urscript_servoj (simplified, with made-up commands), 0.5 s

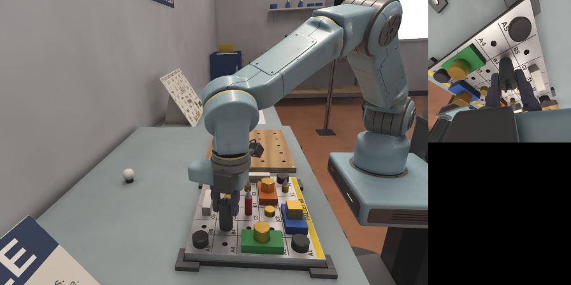R joints -52 46 -18 73 -7 75 -61, 516 418 58, 0 0 -100, 96 -29 0, 25. Torso joints 465. Base. Camera 489 820 359, 13 -92 -38, -99 -12 -5
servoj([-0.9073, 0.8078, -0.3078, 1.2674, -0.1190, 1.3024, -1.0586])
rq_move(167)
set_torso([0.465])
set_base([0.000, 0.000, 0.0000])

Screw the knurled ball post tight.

servoj([-1.0374, 0.8988, -0.6063, 1.1919, 0.1032, 1.4113, -0.1349])
rq_move(255)
set_base([0.000, 0.000, -0.0001])
